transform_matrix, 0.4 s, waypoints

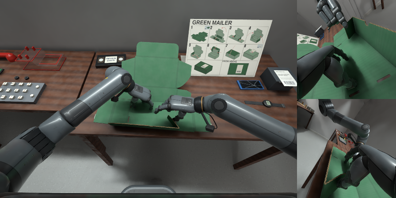R 434 -75 87, 8 44 -89, 28 85 45, 50, tips 16 0 123, 28 90 125, 6 44 75, -13 40 67. L 521 28 19, 0 -1 -100, 6 100 -1, 46, tips 19 -2 124, 27 -86 125, 6 -44 73, -13 -41 65. Base. Head 0 54. Camera 119 0 638, 58 0 -81, 0 -100 0
right matrix: -0.955 0.285 0.081 0.434 0.290 0.847 0.445 -0.075 0.058 0.449 -0.892 0.087; gripper: 0.050; thumb: 0.016 0.000 0.123; index: 0.028 0.090 0.125; middle: 0.006 0.044 0.075; ring: -0.013 0.040 0.067
left matrix: -0.998 0.062 0.005 0.521 0.062 0.998 -0.013 0.028 -0.006 -0.013 -1.000 0.019; gripper: 0.046; thumb: 0.019 -0.002 0.124; index: 0.027 -0.086 0.125; middle: 0.006 -0.044 0.073; ring: -0.013 -0.041 0.065
base: 0.000 0.000 0.000
head: 0.001 0.949

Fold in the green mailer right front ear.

right matrix: -0.930 0.366 0.021 0.423 0.343 0.847 0.406 -0.047 0.131 0.385 -0.914 0.077; gripper: 0.047; thumb: 0.016 0.004 0.124; index: 0.028 0.091 0.125; ring: -0.013 0.040 0.066
left matrix: -0.998 0.061 0.006 0.523 0.061 0.998 -0.014 0.030 -0.007 -0.014 -1.000 0.007; gripper: 0.047; thumb: 0.016 -0.003 0.124; index: 0.027 -0.088 0.125; ring: -0.013 -0.041 0.064
head: -0.001 0.950
